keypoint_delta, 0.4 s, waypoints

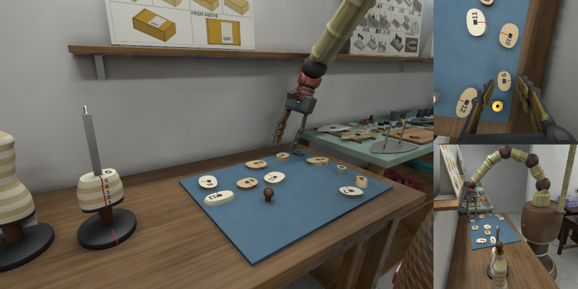R 264 278 802, -27 96 -8, -68 -13 72, 56. Camera 355, 0 34 94, 100 -1 0

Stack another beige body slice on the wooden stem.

R501503503505502500498500505
